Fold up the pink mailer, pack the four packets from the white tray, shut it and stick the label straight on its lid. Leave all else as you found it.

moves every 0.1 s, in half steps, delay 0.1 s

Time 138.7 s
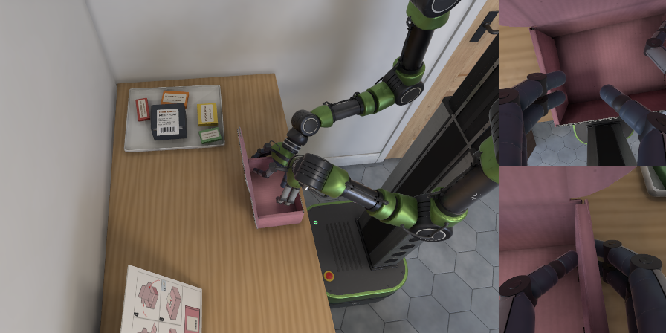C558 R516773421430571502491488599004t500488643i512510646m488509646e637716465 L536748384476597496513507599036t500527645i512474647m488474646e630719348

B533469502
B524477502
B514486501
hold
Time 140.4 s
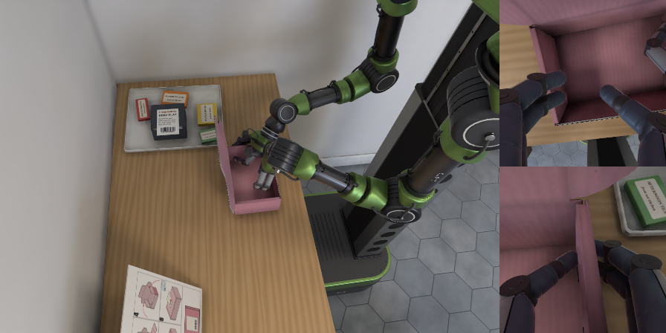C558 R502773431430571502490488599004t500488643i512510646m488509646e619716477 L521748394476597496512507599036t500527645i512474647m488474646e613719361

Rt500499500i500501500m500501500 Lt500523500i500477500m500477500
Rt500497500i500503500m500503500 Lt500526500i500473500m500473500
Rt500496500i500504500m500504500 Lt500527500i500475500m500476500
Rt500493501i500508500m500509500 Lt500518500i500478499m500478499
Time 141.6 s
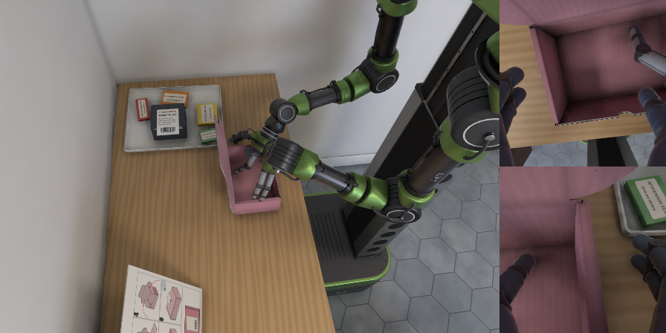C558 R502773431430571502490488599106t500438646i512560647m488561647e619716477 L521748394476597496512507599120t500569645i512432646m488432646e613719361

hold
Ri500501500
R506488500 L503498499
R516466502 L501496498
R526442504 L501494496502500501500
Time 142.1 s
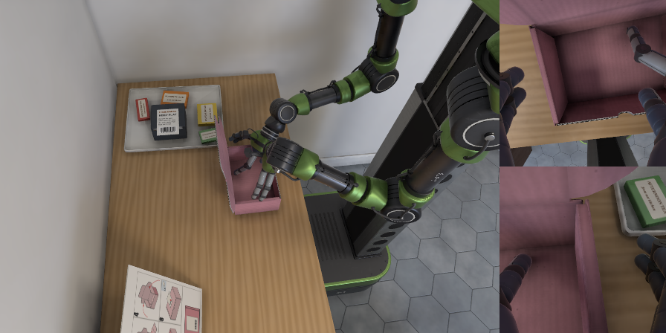C558 R502773431430571502490488599111t500435646i512563646m488563647e619716478 L521748394476597496512507599121t500570645i512432646m488432646e613719361

R535426505 L500492494
R534422511501500498500 L500490494504500501500
R523424524498500493500 L499486491505498504500
R504434545498502484500 L496476483509498505500
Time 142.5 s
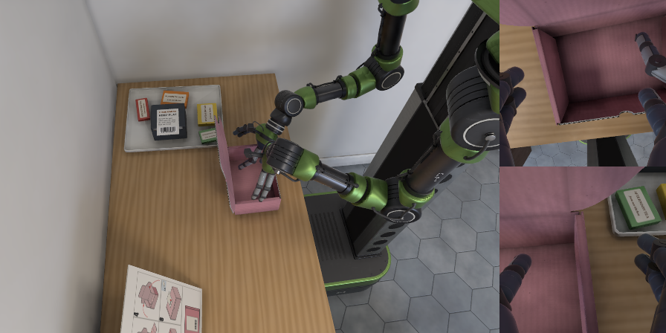C558 R506763431430571501490488599111t500435646i512564647m488563647e624715480 L521747393476597497512506599121t500570645i512432646m488432646e613719361

R476446574497502473500 L489460468516496508500
R451460599497502463500 L481448450524496511500
R432478622498502454500 L472442438531494514500
R417496633498502450500 L464442431534494517500
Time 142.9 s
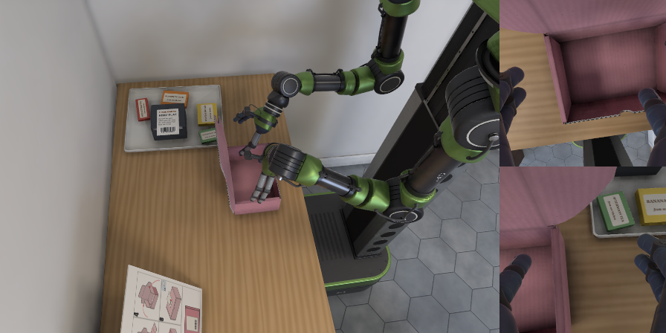C558 R505754441439579501489491599111t500435646i512564647m488563647e621716474 L519742389472596504511499599120t500570645i512432646m488432646e614719361

R407512638499502446500 L453444426536494518500
R401524636500502444500 L444450427536494518500
R396534627499502446500 L435462430536494518500
R400538611500502451500 L433472440534494517500
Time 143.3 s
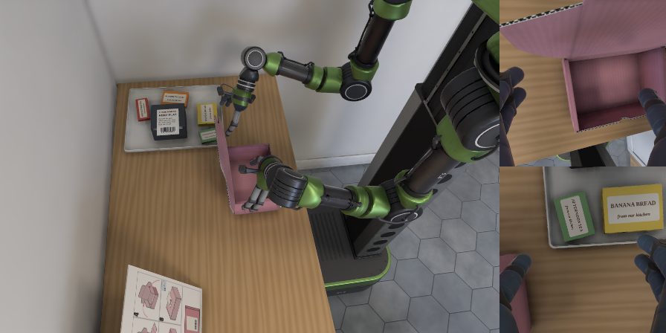C558 R491756461463593500488496599111t500435646i512564647m488563647e595719470 L512733378463590522509480598120t500570645i512432646m488432646e610719360

R409538592499502457500 L436482450530494516500
R429532569500502466500 L446488462523496513500
R456518543 L466494476514498508500
hold
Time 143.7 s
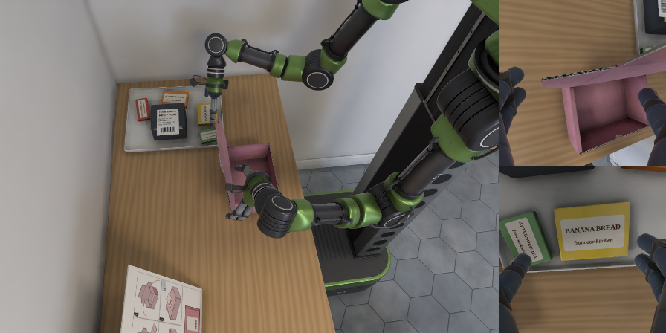C558 R477762477487599499488500599111t500435646i512564647m488563647e567713477 L501730370455582536508464593120t500570645i512432646m488432646e603718357

hold
hold
hold
hold
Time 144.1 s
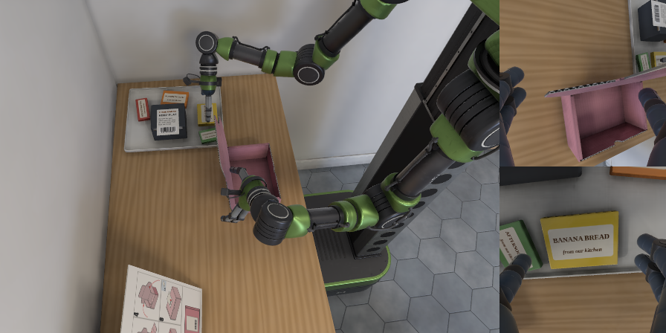C558 R474763480491600499489500599111t500435646i512564647m488563647e562710479 L499729369454580538509461592120t500570645i512432646m488432646e602718356

hold
hold
R504498500 L502498501
hold
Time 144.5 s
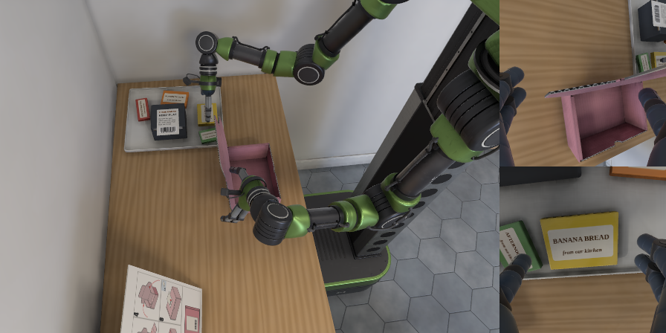C558 R474764480491600499489500599111t500435646i512564647m488563647e562710479 L499729369454580538509462592120t500570645i512432646m488432646e602718356

hold
L502500501
hold
hold
hold
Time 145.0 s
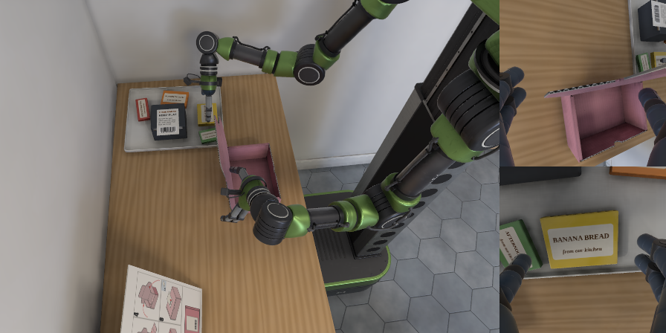C558 R474763480491600499489500599111t500435646i512564647m488563647e562710479 L499729369454580538509462592120t500570645i512432646m488432646e602718356

R502514501
R499530502
R499542502
R500544500
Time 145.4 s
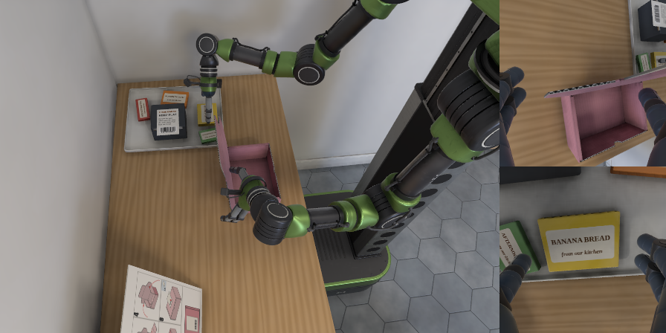C558 R474766480491600499489500599111t500435646i512564647m488563647e562710479 L499729369454580538509462592120t500570645i512432646m488432646e602718356

R502544501500500500500
R503540499
R502528501
R503516499
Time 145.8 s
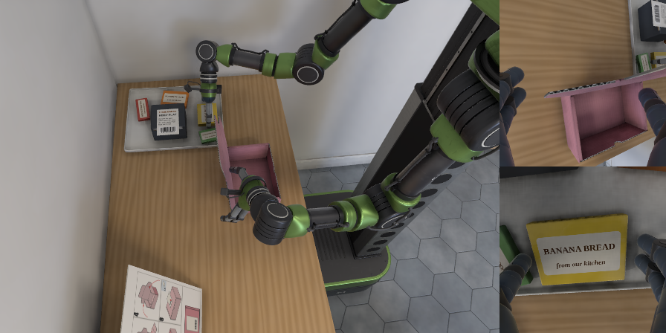C558 R474773480491600499489500599111t500435646i512564647m488563647e561710479 L499729369454580538509462592120t500570645i512432646m488432646e602718356

hold
hold
hold
hold
R502498501t500508500i500491500m500492500
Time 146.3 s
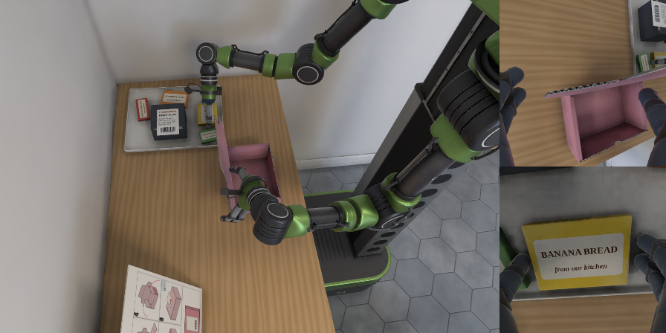C558 R474775480491600499489500599111t500435646i512564647m488563647e561710479 L499729369454580538509462592120t500570645i512432646m488432646e602718356

Rt500511500i500488500m500489500
Rt500511500i500489500m500489500
Rt500502500i500498500m500498500
Rt500507501i500495501m500496501
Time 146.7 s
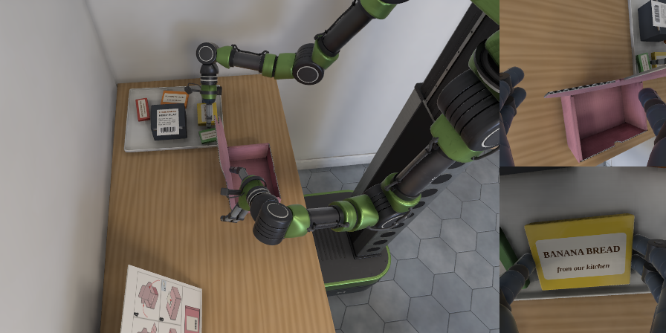C558 R474775480491600499489500599097t500442645i512556646m488556647e561710479 L499729369454580538509462592120t500570645i512432646m488432646e602718356

Rt500514501i500490501m500491501
Rt500516501i500487501m500489501
Rt500517501i500485501m500486501
Ri500484501
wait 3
R503482499
R503456499
R515436489
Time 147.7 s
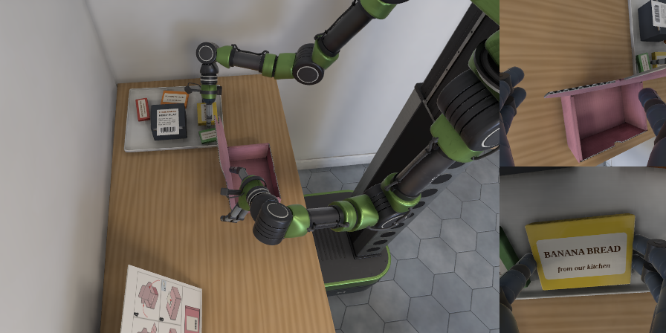C558 R474774480491600499489500599095t500444646i512556647m488556647e561710479 L499729369454580538509462592120t500570645i512432646m488432646e602718356

R538432474
R568440451
R596446429
R614448409500498500500
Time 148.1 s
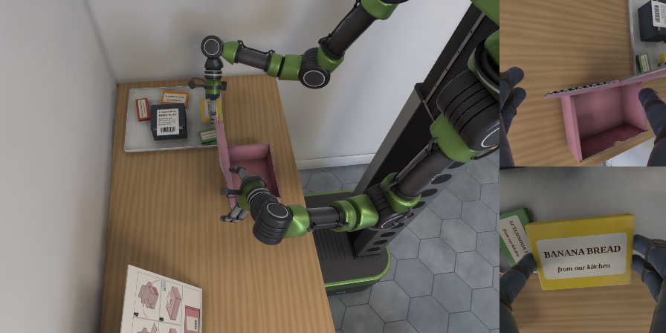C558 R480764475491600499489500599095t500444646i512556647m488556647e566712477 L499729369454580538509462592120t500570645i512432646m488432646e602718356

R622450395
R619452380501496498500
R609456371
R595464359501496496500
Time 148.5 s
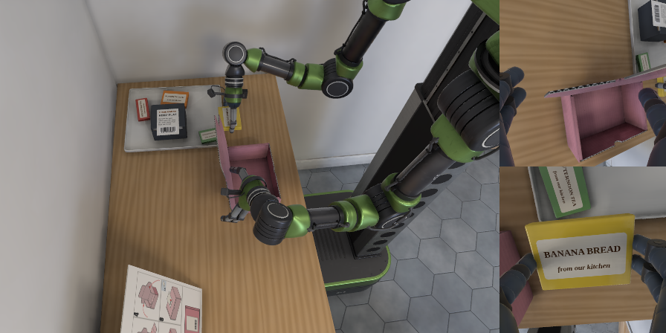C558 R498756459491600500488499599095t500444646i512556647m488556647e584717471 L499729369454580538509462592120t500570645i512432646m488432646e602718356

R579472348499496497500
R566482339
R555490335
R550498337496498499500
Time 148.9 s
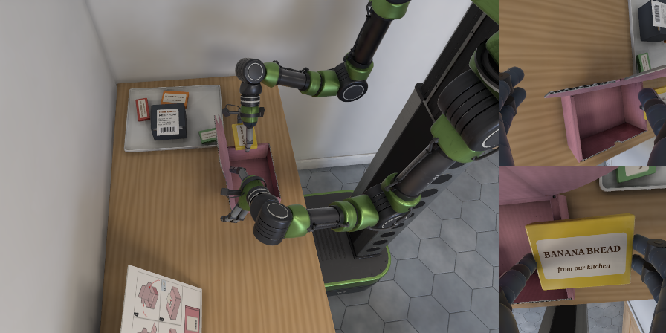C558 R510752435492600501486498599095t500444646i512556647m488556647e594718469 L499729369454580538509462592120t500570645i512432646m488432646e602718356

R542502345 L502498501
R536514368496500500500
R526526399497502503500
R517548434
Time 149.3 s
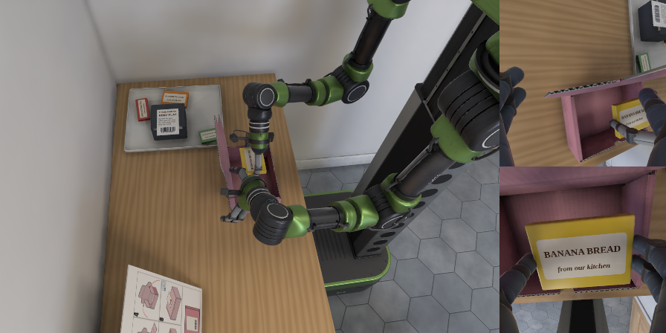C558 R517753411492600500486499599095t500444646i512556647m488556647e593718467 L499729369454580538509462592120t500570645i512432646m488432646e601718356

R509568465
R504586484
R504594495
R503586499
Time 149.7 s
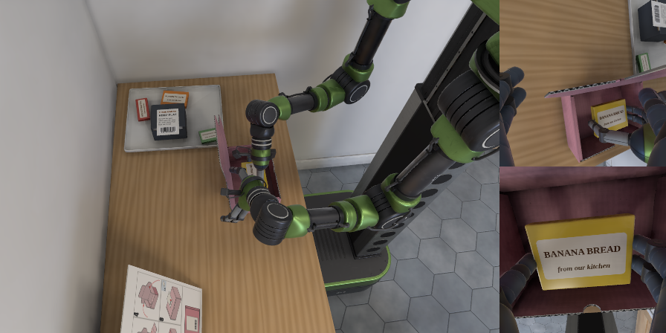C558 R518764405492600499486500599095t500444646i512556647m488556647e594718467 L499729369454580538509462592120t500570645i512432646m488432646e601718356

R502570501
R502548501
hold
hold
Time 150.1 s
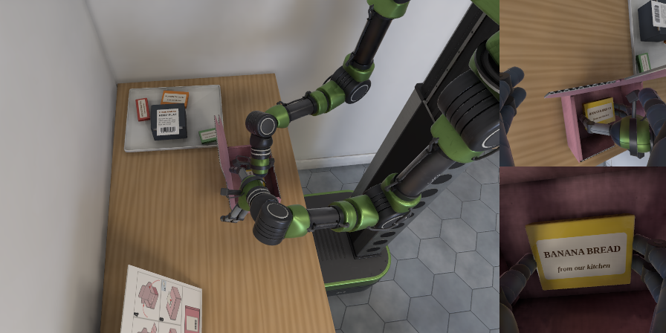C558 R518775405491600499486500599095t500444646i512556647m488556647e595718467 L499729369454580538509462592120t500570645i512432646m488432646e601718356

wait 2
Rt500513501i500488501m500490501
Rt500504500i500496500m500497500
Rt500499500i500501500m500501500
Rt500498500i500502500m500502500
Rt500497500i500503500m500504500
Rt500496500i500504500m500505500
Rt500492500i500507500m500509500
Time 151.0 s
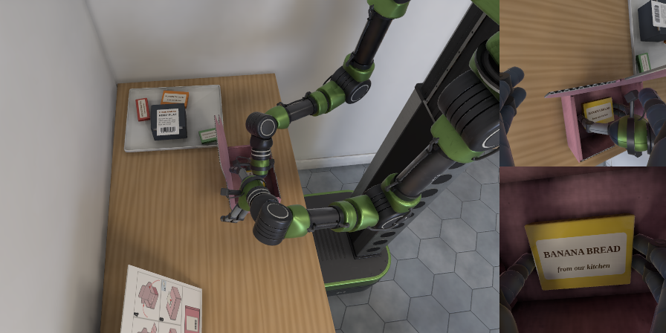C558 R518775405491600499486500599100t500441645i512558647m488558647e595719467 L499729369454580538509462592120t500570645i512432646m488432646e602718356

Rt500494500m500510500
Rt500496500m500508499
Rm500503500
R502492501m500498500
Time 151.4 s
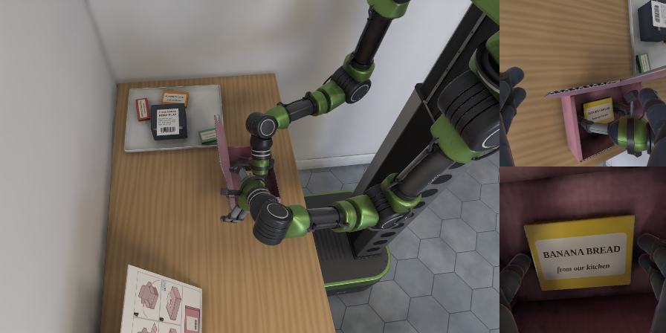C558 R518776405491600499486500599115t500434645i512564647m488568646e595719467 L499729369454580538509462592120t500570645i512432646m488432646e601718356

R502458501m500497500
R501418503m500497500
R500388504
R500380511500502500500
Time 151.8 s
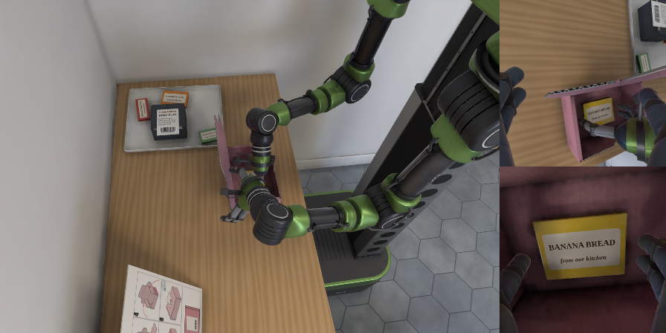C558 R518768405491600499486500599114t500434645i512564647m488565647e595719467 L499729369454580538509462592120t500570645i512432646m488432646e601718356

R496400539500512500500
R492430572501524498500
R485456612499536497500
R478470641499546497500
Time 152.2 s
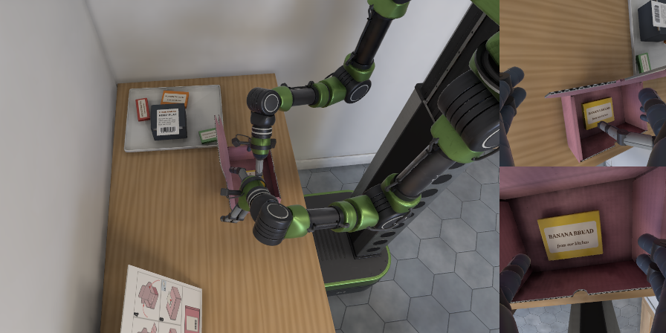C558 R517753412491600499494500600114t500434645i512565647m488565647e595719468 L499729369454580538509461592120t500570645i512432646m488432646e601718356

R472478663499554497500
R464480673499560497500
R456484676499564497500
R445488676499566497500
